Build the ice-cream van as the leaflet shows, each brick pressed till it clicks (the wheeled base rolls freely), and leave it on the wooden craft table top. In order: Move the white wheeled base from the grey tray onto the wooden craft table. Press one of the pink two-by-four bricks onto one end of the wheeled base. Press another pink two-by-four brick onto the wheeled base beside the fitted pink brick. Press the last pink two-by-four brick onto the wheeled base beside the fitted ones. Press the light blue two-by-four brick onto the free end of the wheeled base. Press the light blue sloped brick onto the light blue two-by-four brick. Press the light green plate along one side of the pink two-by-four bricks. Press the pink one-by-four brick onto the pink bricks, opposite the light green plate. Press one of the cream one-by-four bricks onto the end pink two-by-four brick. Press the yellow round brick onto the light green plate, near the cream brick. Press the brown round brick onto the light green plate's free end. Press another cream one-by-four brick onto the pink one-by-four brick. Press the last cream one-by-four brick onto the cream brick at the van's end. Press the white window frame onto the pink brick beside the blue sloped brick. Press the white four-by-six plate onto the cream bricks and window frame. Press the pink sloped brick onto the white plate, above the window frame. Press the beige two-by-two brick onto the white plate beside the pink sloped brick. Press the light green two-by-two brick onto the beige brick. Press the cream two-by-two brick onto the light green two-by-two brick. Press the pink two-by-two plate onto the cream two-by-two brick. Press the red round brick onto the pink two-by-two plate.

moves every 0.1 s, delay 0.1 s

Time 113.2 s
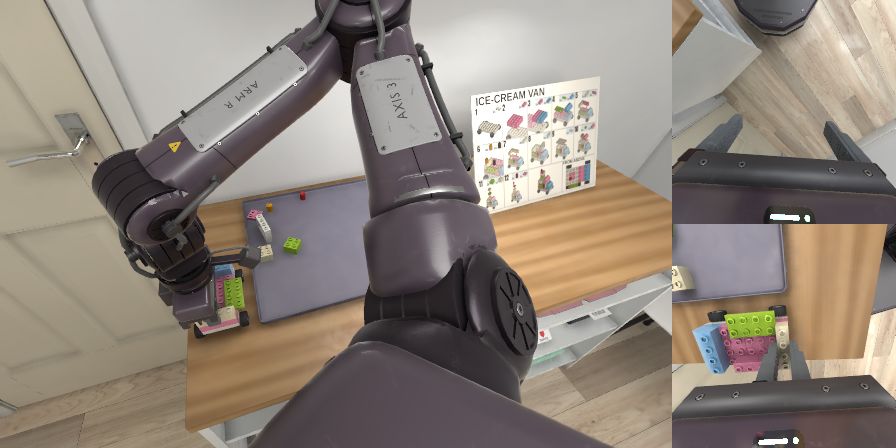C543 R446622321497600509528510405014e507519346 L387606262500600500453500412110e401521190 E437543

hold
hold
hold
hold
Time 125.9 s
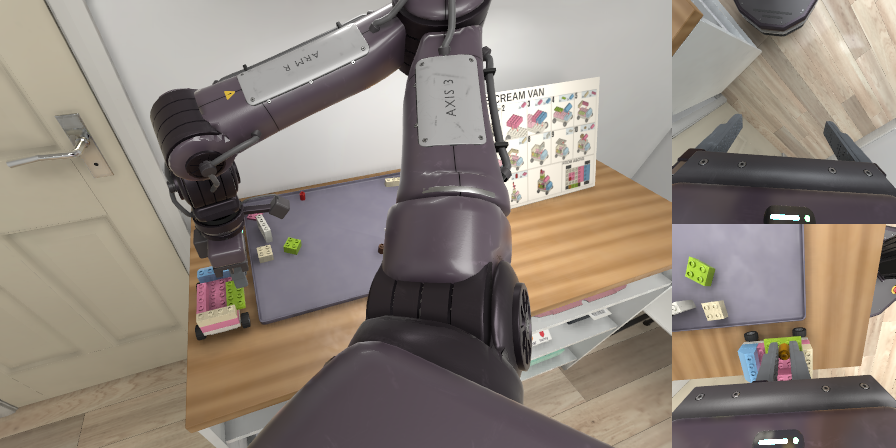C543 R456614332500600500529500404014e526518346 L387606262500600500453500412110e401521190 E437543

R500504489
R501501496500500500500
hold
hold
R499505500
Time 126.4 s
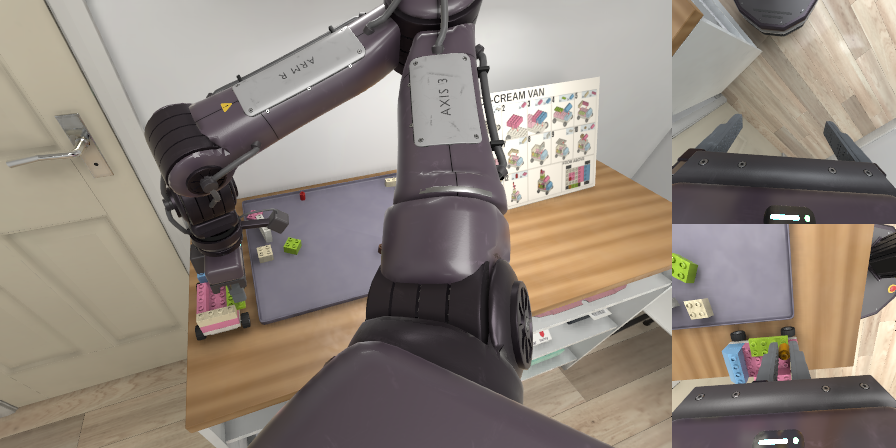C543 R457616328500600500529500404014e524518346 L387606262500600500453500412110e401521190 E437543

R499511500
R500510500
R500506499
R501503499
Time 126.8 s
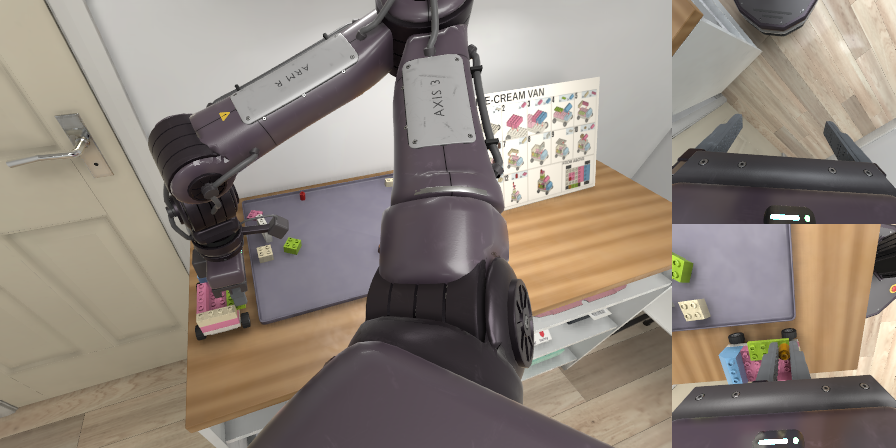C543 R456619329500600500529500404014e522519347 L387606262500600500453500412110e401521190 E437543

R501502499
R501502499
R500502499
hold
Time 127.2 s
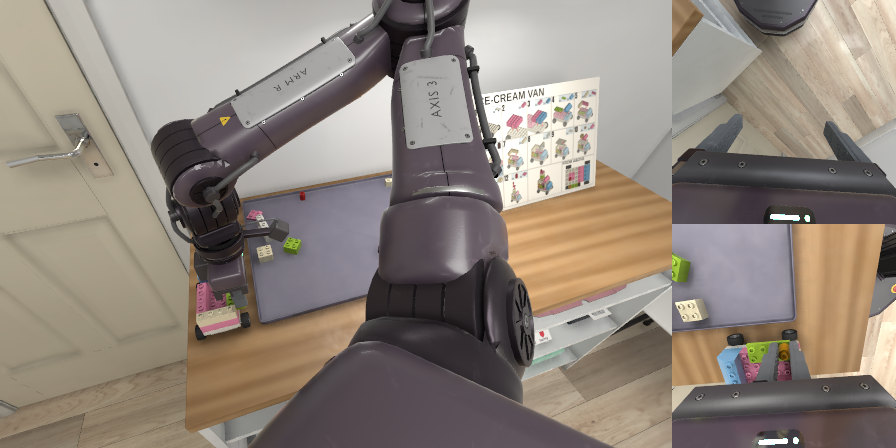C543 R456621329500600500529500404014e521519347 L387606262500600500453500412110e401521190 E437543

hold
hold
hold
hold
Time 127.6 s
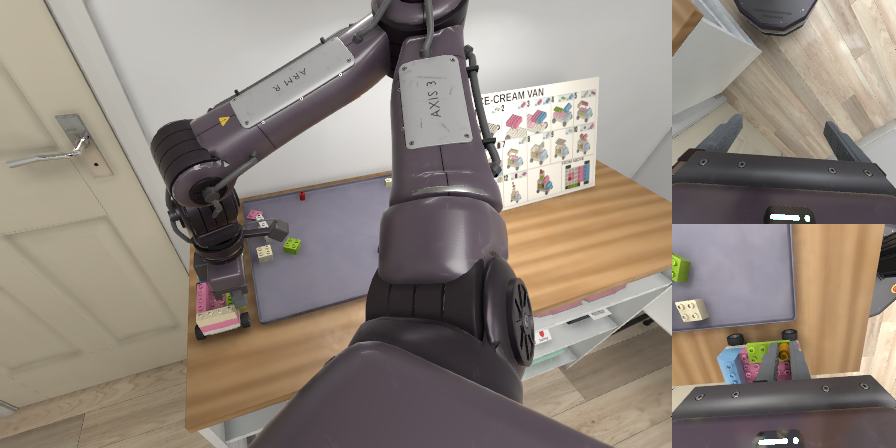C543 R456621329500600500529500404014e521519347 L387606262500600500453500412110e401521191 E437543

hold
hold
R501500498
R501501498
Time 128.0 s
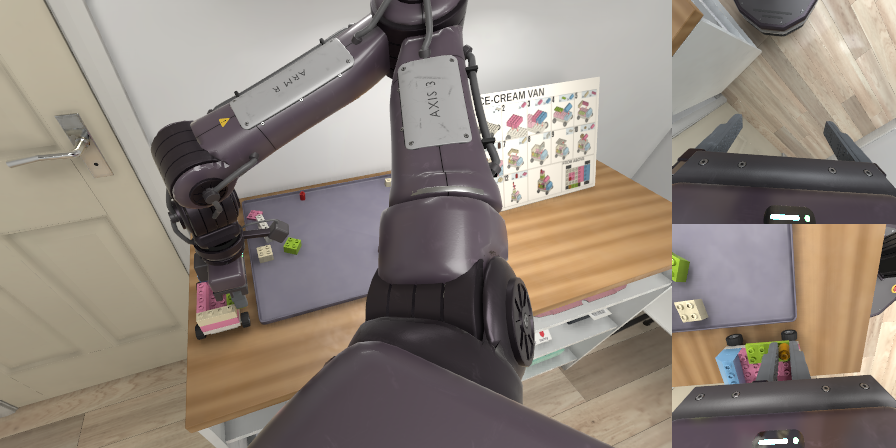C543 R456621329500600500529500404014e521519347 L387606262500600500453500412110e401521190 E437543

hold
hold
hold
R501502499
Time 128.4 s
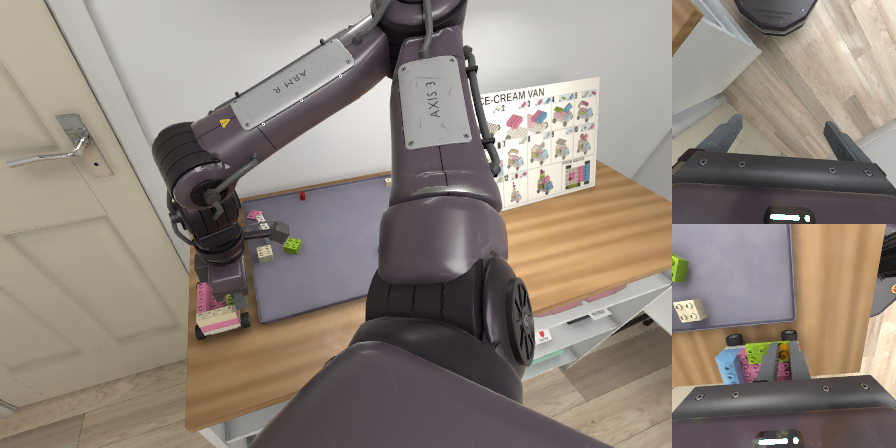C543 R456622329500600500529500404014e521519347 L387606262500600500453500412110e401521190 E437543

R501503499
hold
hold
R501501499
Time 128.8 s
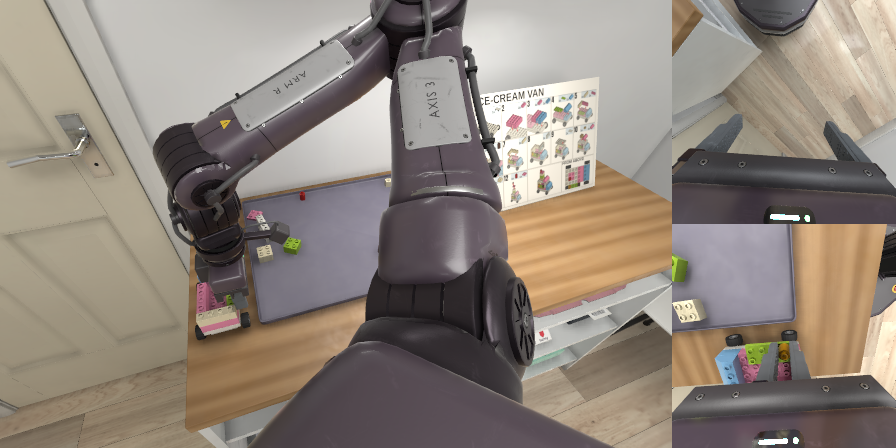C543 R456622329499600500529500404014e521520347 L387606262500600500453500412110e401521191 E437543

hold
hold
hold
R501501499500500500510
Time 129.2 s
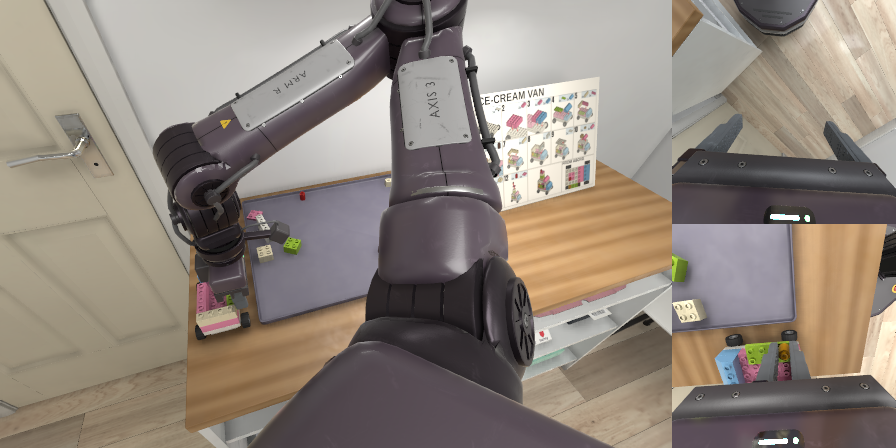C543 R456622329499600500529500404014e521520347 L387606262500600500453500412110e401521191 E437543

hold
hold
hold
hold
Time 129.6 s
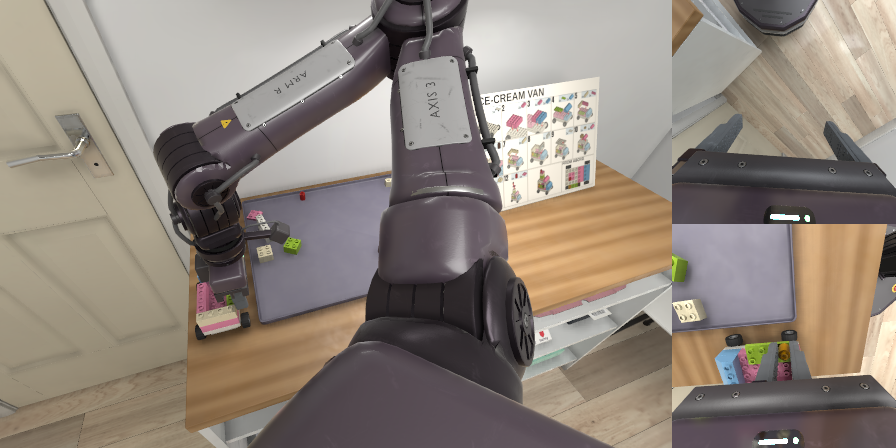C543 R456622329499600500529500404024e521520347 L387606262500600500453500412110e401521190 E437543

hold
R501493499
R502484500
R509479509500500500504
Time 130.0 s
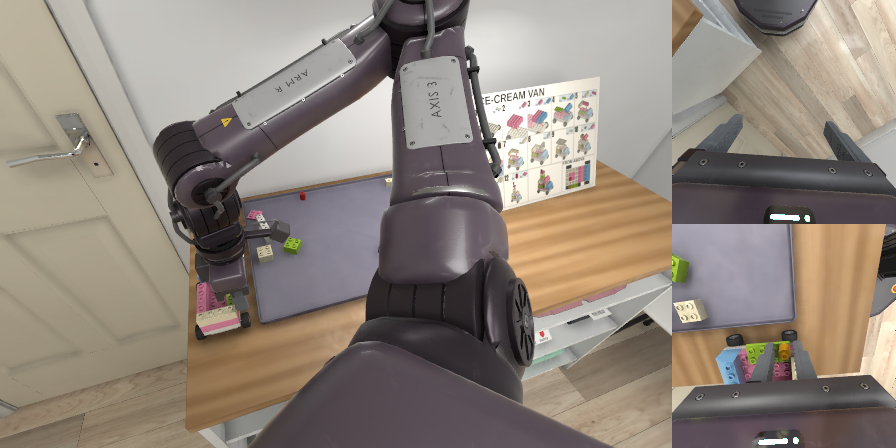C543 R456620329500600500529500404024e522519347 L387606262500600500453500412110e401521190 E437543

R522479521
R532483531e541507497
R538490534e540500490
R541495534501500499500e536491483
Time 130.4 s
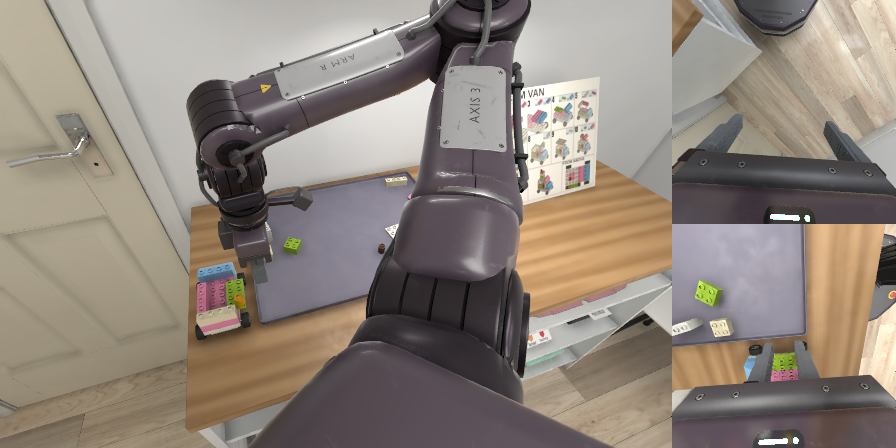C543 R467613339499600499529499404028e536522346 L387606262500600500453500412110e401521190 E437543

R542498532e532484478
R544499530e530486477
R546501529e529489477
R548503527e525493478
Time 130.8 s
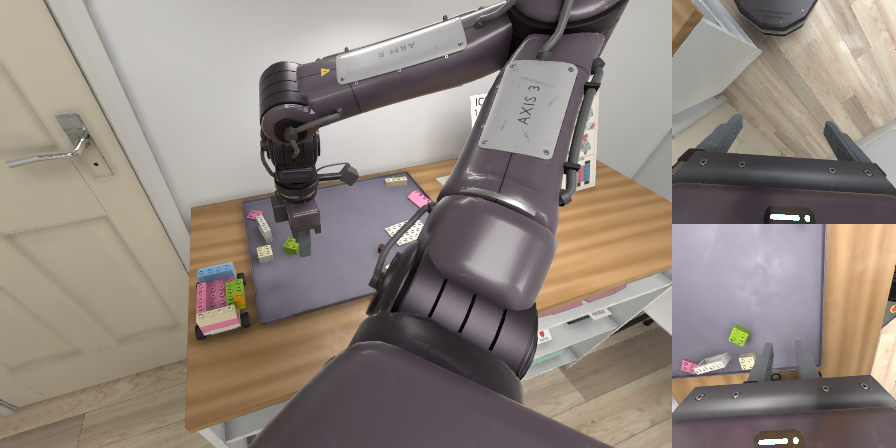C543 R485612353500600500529500404028e552517337 L387606262500600500453500412110e401521190 E437543

R549505525e522496480
R549508522
R548511520
R546513517
